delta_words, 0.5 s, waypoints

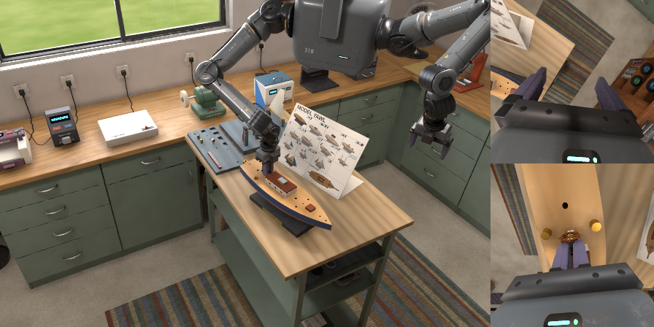R 98 1082 1356, 0 100 -1, 78 0 63, 11. L 606 778 1103, 20 94 28, 77 3 -64, 94. Base. Camera 1237, 0 61 79, 100 0 0

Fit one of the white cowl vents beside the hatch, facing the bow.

R up 3 open 23 L right 0 tipaway 0 B500500500
